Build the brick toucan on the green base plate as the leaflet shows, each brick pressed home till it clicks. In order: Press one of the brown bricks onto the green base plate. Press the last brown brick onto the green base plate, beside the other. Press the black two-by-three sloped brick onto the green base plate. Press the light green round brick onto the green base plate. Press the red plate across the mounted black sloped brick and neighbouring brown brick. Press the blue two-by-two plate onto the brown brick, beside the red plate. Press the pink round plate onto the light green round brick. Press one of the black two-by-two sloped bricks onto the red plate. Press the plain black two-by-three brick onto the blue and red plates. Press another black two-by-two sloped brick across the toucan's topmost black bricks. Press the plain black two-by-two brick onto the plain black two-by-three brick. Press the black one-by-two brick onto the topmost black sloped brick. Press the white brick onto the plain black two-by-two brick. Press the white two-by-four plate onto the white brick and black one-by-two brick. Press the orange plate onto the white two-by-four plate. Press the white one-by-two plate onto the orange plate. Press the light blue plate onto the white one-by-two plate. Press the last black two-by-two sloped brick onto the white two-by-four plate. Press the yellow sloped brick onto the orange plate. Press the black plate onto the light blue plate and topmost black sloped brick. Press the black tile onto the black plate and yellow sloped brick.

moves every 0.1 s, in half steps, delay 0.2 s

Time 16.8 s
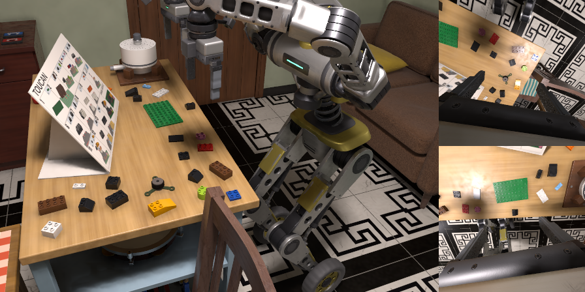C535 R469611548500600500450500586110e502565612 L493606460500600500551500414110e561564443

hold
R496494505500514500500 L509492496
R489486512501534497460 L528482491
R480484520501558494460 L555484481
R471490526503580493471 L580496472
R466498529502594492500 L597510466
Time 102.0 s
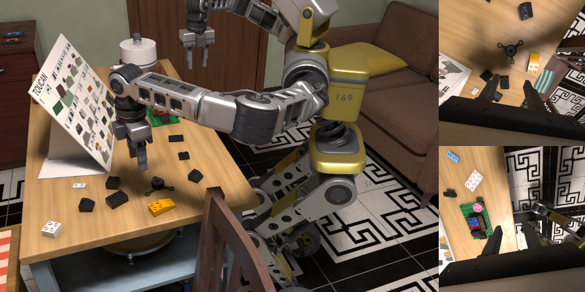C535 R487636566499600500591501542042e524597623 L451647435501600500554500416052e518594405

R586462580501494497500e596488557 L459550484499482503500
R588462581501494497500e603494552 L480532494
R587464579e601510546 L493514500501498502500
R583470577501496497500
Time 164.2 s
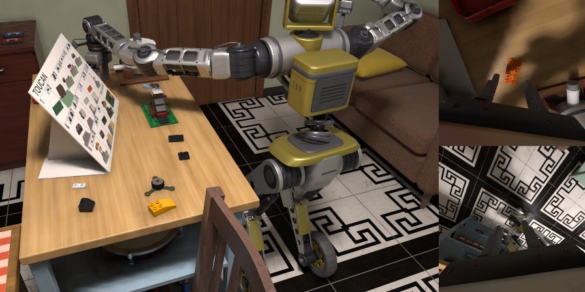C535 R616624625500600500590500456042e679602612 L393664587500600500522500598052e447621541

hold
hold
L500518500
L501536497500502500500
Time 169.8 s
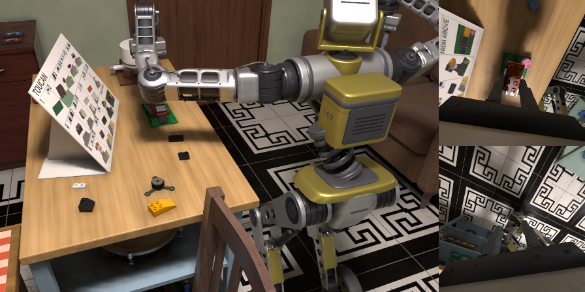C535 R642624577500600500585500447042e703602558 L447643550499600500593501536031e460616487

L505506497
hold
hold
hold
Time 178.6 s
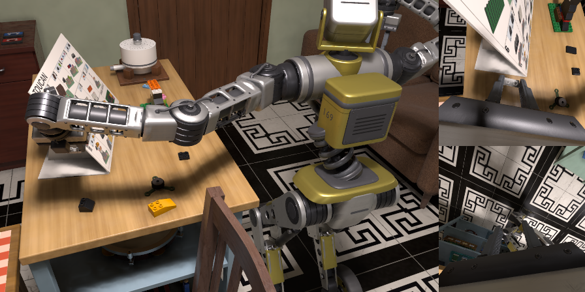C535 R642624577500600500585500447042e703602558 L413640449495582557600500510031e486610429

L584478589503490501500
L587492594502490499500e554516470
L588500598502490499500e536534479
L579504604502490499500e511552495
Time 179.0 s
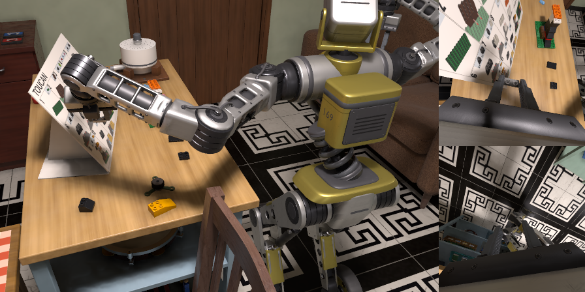C535 R642624577500600500585500447042e703602558 L428629466490582556599501516031e499610420

L570506607502490499500e490542507
L558508615502490499500e477512512
L545510621502490499500e465490516
L528514625502492499500e446478530
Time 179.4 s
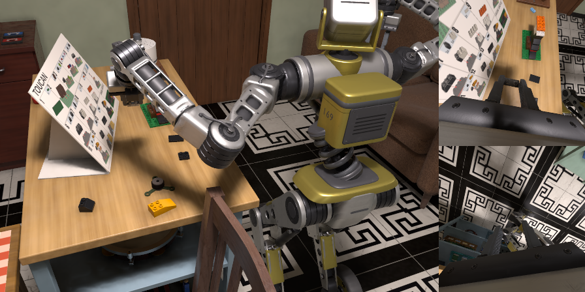C535 R642624577500600500585500447042e703602558 L445629488486582555597501524031e503617418

L513516627502492499500e430464543
L502518628500492500500
L493524626501492502500
L489530619503494501500
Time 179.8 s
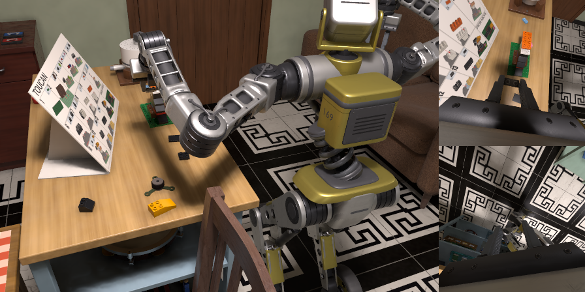C535 R642624577500600500585500447042e703602558 L452632514483582554595500531031e492612424

L489534605503494501500
L491536575
L495534544500498500500
L495522518500498500500
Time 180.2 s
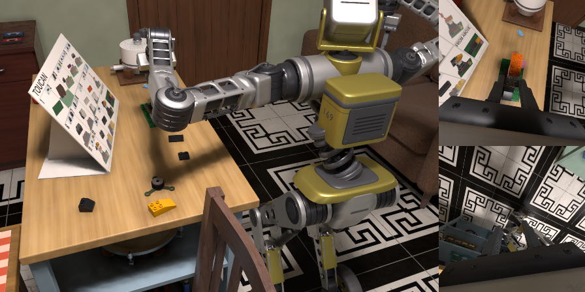C535 R642624577500600500585500447042e703602558 L451638540480582554594500535031e475608441

L499510506
L500502500
hold
hold
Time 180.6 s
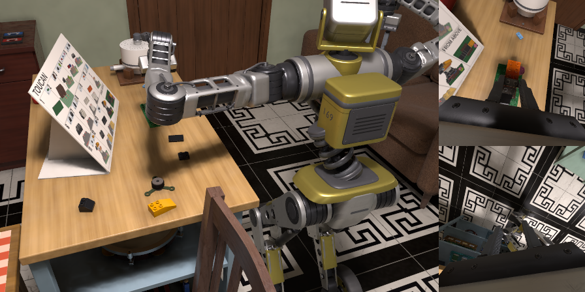C535 R642624577500600500585500447042e703602558 L450643545479582553593500537031e472608445

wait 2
L500500496511500517500
L503502493518498531500
L506502494514500522500
L502504499
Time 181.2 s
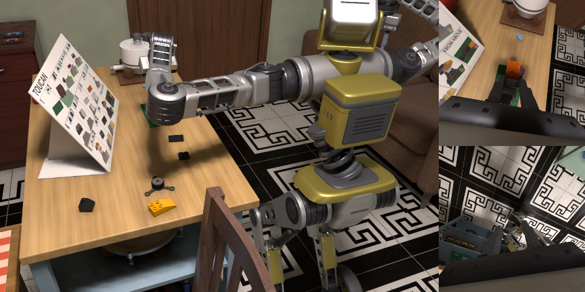C535 R642624578500600500585500447042e703602558 L450643545475579556593503537031e473607443

L496504500501500502500e501508497
L493502500
L494500502
L496502505499500498500
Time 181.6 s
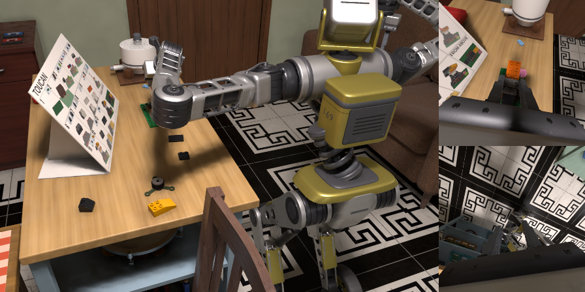C535 R642624577500600500585500447042e703602558 L450644545467573561592510537031e476607439

L498502504496500493500
L498502501491500487500
L500504500488500482500
L500506500487500480500
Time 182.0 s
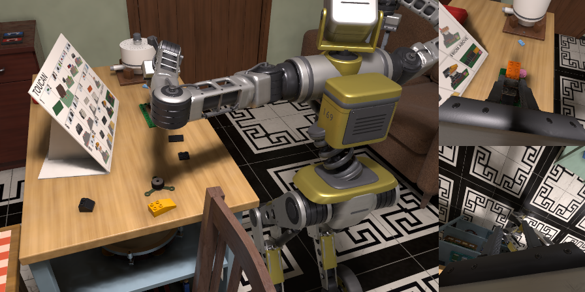C535 R642624577500600500585500447042e703602558 L449644545469574559592509537031e475608441

L504516500490500485500
L505524497492500491500
L503522498
L503518498
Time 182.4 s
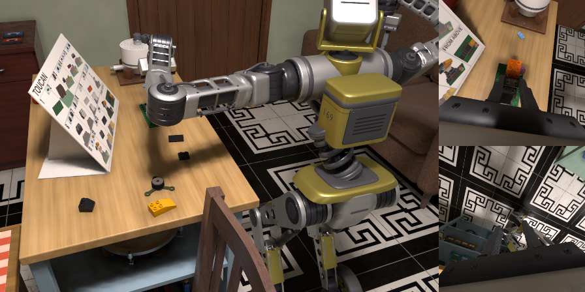C535 R642624577500600500585500447042e703602558 L449645545479582553593500537031e472608445

L502508499497500499500
L500500500500500500500
L500498500
L500498500501500502500
hold
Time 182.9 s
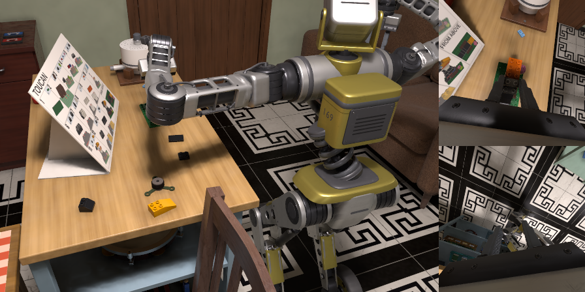C535 R642624577500600500585500447042e703602558 L449646545479583553593500537031e472608445

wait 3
L498498501
hold
hold
L500498500
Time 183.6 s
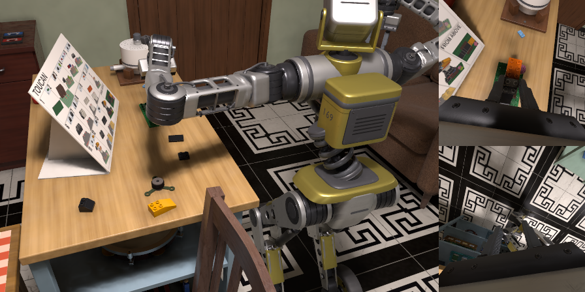C535 R642624577500600500585500447042e703602558 L449645545479582553593500537031e472608445

hold
hold
hold
L500500500500500500511
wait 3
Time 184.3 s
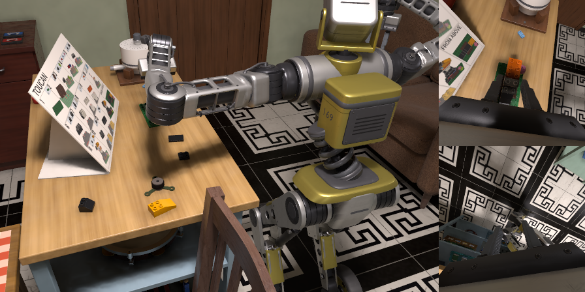C535 R642624577500600500585500447042e703602558 L449645545479582553593500537042e472608445

L499488506
L496468512500502500500
L487470539500508500509
L475494578500514500500
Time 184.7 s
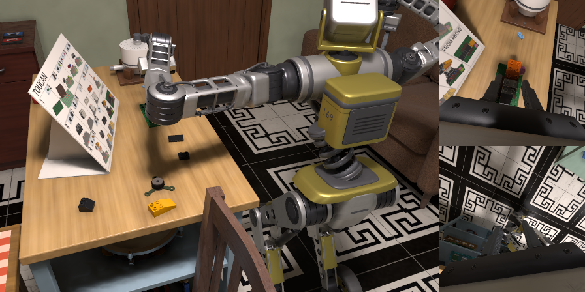C535 R642624577500600500585500447042e703602558 L449643546479582553593500537042e471608446

L464520607500520500500
L462536615500526500500
L463544612500528500500
L463550612501528502500
